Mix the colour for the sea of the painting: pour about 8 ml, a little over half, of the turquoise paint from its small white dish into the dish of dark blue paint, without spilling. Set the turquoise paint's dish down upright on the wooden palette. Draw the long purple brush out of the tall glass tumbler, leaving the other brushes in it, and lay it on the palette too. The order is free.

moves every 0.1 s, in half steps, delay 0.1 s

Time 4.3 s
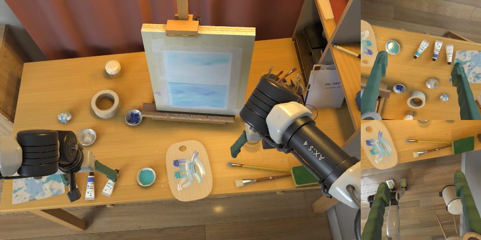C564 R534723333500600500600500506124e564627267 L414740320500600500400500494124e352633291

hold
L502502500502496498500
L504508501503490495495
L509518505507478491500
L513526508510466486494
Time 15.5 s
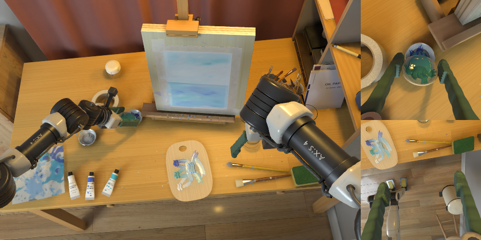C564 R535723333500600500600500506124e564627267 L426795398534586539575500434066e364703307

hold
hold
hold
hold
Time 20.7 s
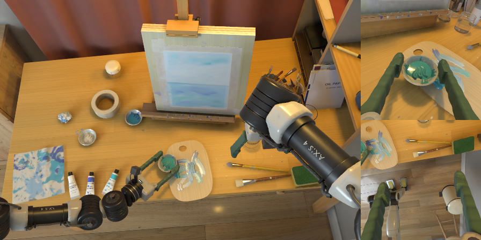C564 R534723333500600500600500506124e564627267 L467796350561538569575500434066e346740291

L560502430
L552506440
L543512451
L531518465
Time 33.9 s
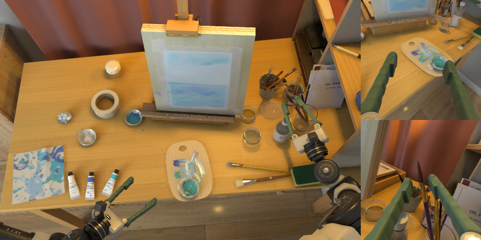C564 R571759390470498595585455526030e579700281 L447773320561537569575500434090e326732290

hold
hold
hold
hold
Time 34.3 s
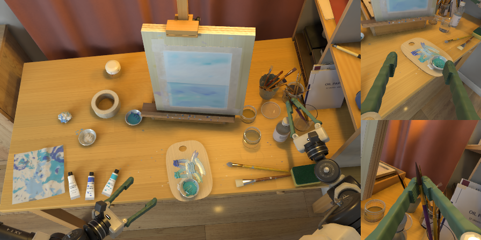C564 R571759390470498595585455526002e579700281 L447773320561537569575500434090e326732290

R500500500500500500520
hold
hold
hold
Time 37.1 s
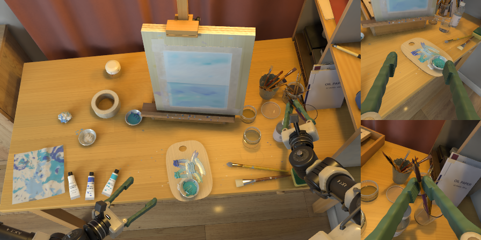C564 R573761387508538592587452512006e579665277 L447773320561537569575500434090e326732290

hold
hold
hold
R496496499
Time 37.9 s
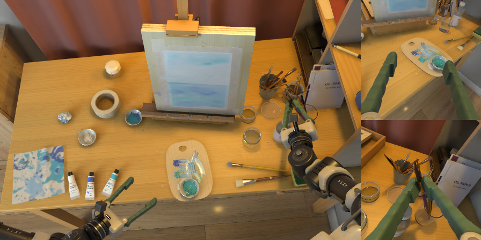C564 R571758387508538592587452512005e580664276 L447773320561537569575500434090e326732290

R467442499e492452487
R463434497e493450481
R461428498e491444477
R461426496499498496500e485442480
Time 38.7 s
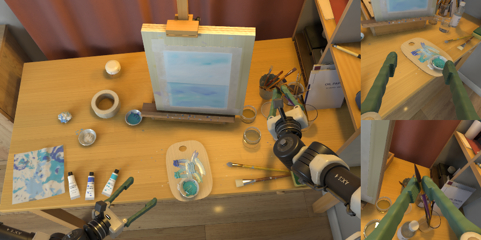C564 R556732385507538592583446516005e575642269 L447774320561537569575500434090e326732290

R481492479491474443500e500486486
R480504473491470437500e499488490
R475510467489468437500e502490488
R470514460487466437500e500488486
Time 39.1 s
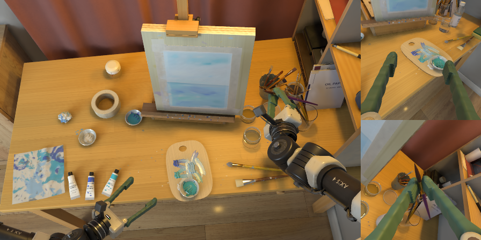C564 R552730380506541591551420532005e574638266 L447773320561537569575500434090e326732290

R467518452485464438500e502490484
R462524445485462438500e502490486
R457528442483460440500e502492488
R450534439483458442500e501494492
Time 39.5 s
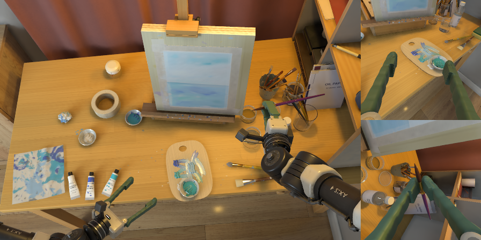C564 R544733370503548588501412548005e574636263 L447773320561537569575500434090e326732290

R448540435482456444500e490488501
R444546434482452444500e495498505
R441552432480450446500e494504513
R437560432480448450500e499514520
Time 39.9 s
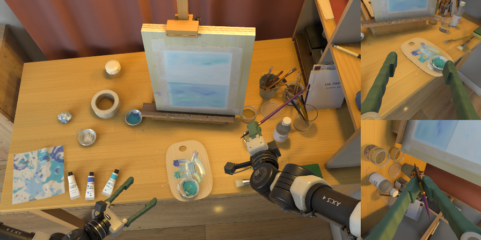C564 R533741357498558581449429549005e574635262 L447773320561537569575500434090e326732290

R436564435479446453500e491516532
R436570439479444457500e491524538
R435574443480442459500e483526549
R434578451480440462500e486538555
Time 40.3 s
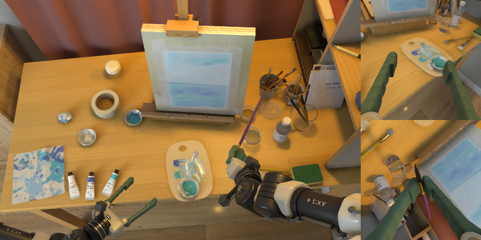C564 R520755343491571570413460529005e572638269 L447774320561537569575500434090e326732290

R438580461479438467500e488550554
R444584474479436471500e488556554
R449586485480434473500e484562555
R456588503481434479500e485568551
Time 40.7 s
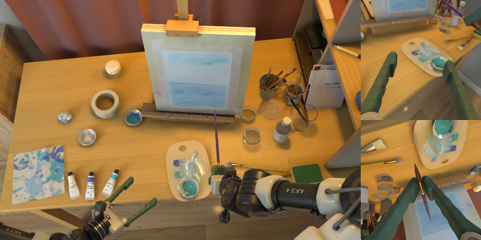C564 R507772334483583553401487490005e568648281 L447773320561537570575500434090e326732290

R466586515481438483500e490576544
R477580522486448488500e491576538
R485574520491460491500e487568534
R492562515493474495500e491556524
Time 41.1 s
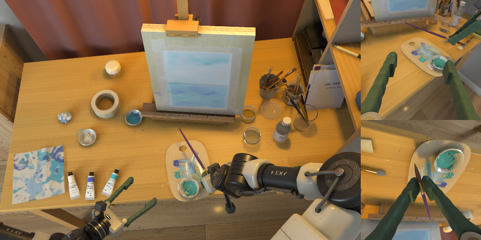C564 R499790336477592532414496449005e565663292 L447773320561537570575500434090e326732290

R498550510498486498500e494542515
R499536504e494528511
R500524502e493518509
R500514500500500500500e497510505
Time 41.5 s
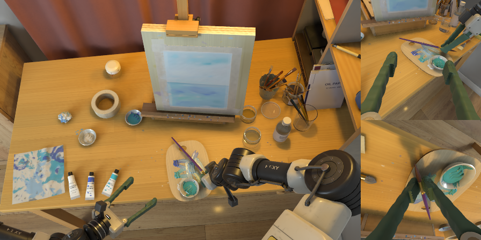C564 R498802339475593526421496438005e563672296 L447773320561537569575500434090e326732290

R500508500e500510502
hold
hold
hold
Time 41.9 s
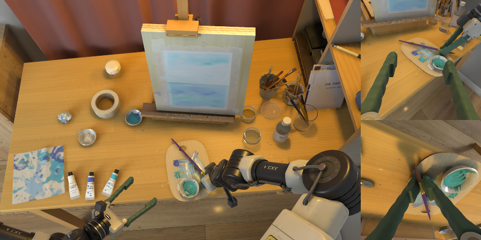C564 R498804339475593526421496438005e563674296 L447773320561537569575500434090e326732290

R502500500500500500514
hold
R500500500
hold
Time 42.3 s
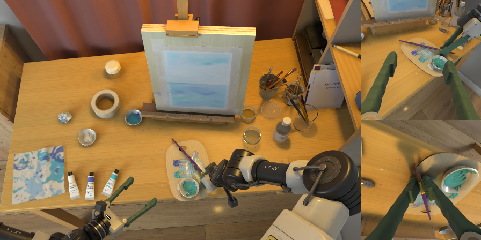C564 R498804339475593526421496438005e563674296 L447773320561537569575500434090e326732290

hold
hold
hold
hold
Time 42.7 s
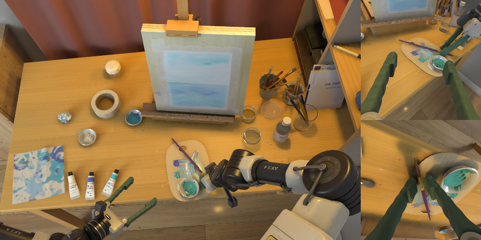C564 R498804339475593526421496438020e563674296 L447773320561537569575500434090e326732290

R500496500
R500490500
R502476500500500500503
R506460497
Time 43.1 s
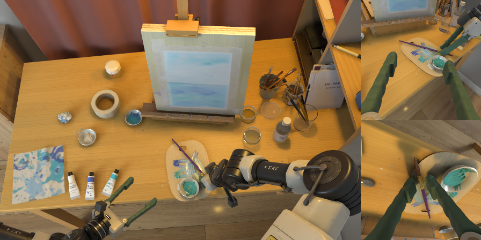C564 R498803339475593526421496438020e563674296 L447773320561537569575500434090e326732290

R511444494500500500515
R519432489
R530424483500500500522
R538418480
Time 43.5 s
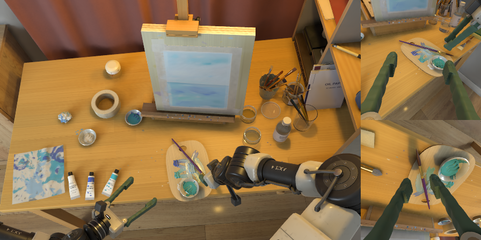C564 R500792337475593526421496438035e567666291 L447773320561537569575500434090e326732290

R539422480498500500523
R536430481
R528446486498500498510
R519464491
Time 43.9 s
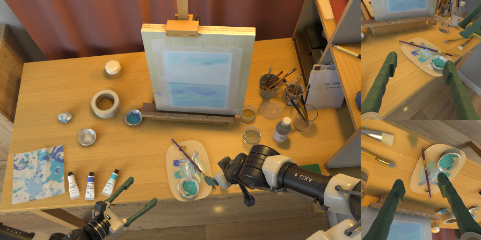C564 R508775333474593526421496438065e576657277 L447773320562537569575500434090e326732290

R510482497
R504494497500500500500
hold
hold
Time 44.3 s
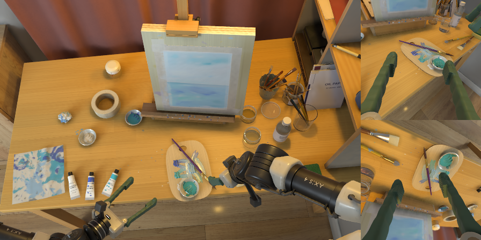C564 R511770332475593526421496438070e579655273 L447774320561537569575500434090e326732290

hold
hold
hold
hold
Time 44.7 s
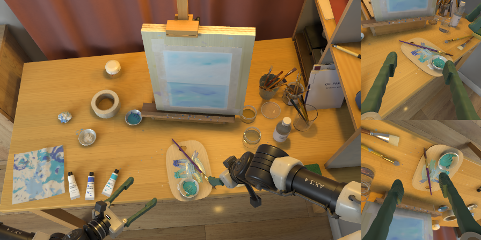C564 R511770332475593526421496438070e579655273 L447773320561537569575500434090e326732290

hold
hold
hold
hold
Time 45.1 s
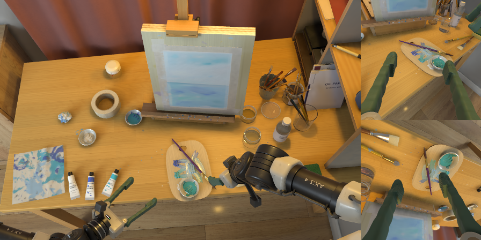C564 R511770332475593526421496438070e579655273 L447773320561537569575500434090e326732290

hold
hold
hold
hold
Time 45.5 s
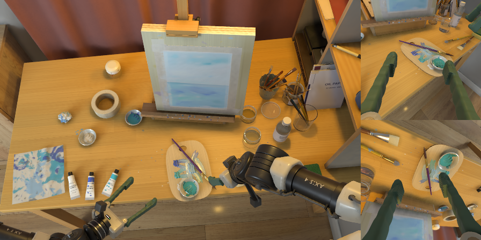C564 R511770332475593526421496438070e579655273 L447773320561537569575500434090e326732290

hold
hold
hold
hold
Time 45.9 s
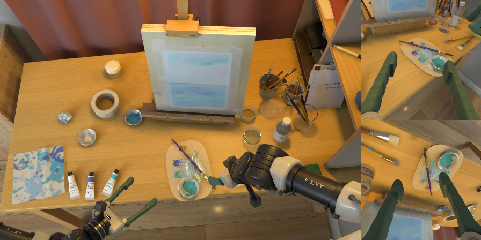C564 R511770332475593526421496438070e579655273 L447773320561537569575500434090e326732290

done
